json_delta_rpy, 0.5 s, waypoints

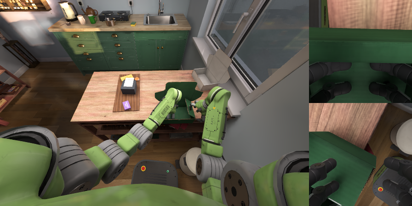R 472 -247 901, 20 5 -98, -81 -55 -19, 66, tips 19 -41 142, 18 41 143, -18 41 142, -18 -41 142. L 509 -75 780, 1 0 -100, 99 12 1, 23, tips 19 19 131, 18 -19 130, -18 -20 131, -18 20 131. Base. Camera 101 6 1520, 57 5 -82, 9 -100 0

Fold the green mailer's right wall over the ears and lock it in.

{"right": {"position": {"x": 15.2, "y": 2.3, "z": -8.2}, "rotation": {"roll": -5.3, "pitch": 0.9, "yaw": 20.6}, "index": {"index_x": 0.0, "index_y": -0.1, "index_z": 0.1}, "middle": {"middle_x": 0.0, "middle_y": -0.1, "middle_z": 0.1}, "ring": {"ring_x": 0.0, "ring_y": 0.9, "ring_z": 0.2}}, "left": {"position": {"x": -3.1, "y": 2.4, "z": -12.6}, "rotation": {"roll": 0.3, "pitch": 0.5, "yaw": 0.0}, "grip": 0.23, "thumb": {"thumb_x": 0.3, "thumb_y": 2.0, "thumb_z": 2.0}, "index": {"index_x": 0.0, "index_y": -4.6, "index_z": 4.0}, "middle": {"middle_x": 0.0, "middle_y": -1.0, "middle_z": 3.0}, "ring": {"ring_x": 0.0, "ring_y": -0.6, "ring_z": 0.9}}}
